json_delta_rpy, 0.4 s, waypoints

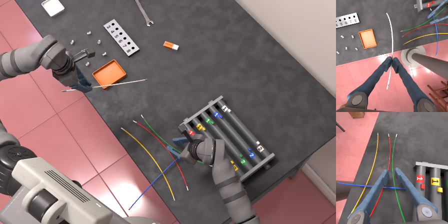R 442 15 38, 0 64 -77, 100 1 0, 18. L 393 331 242, 17 -14 -98, -65 -76 0, 1. Camera 39 -349 1539, 30 28 -91, 58 -81 -6

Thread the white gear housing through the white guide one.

{"right": {"position": {"x": -0.2, "y": -0.1, "z": 48.2}, "rotation": {"roll": -0.1, "pitch": 0.1, "yaw": 0.0}}, "left": {"position": {"x": 7.5, "y": -7.1, "z": 29.0}, "rotation": {"roll": -0.4, "pitch": -0.2, "yaw": 1.5}, "grip": 0.00}}
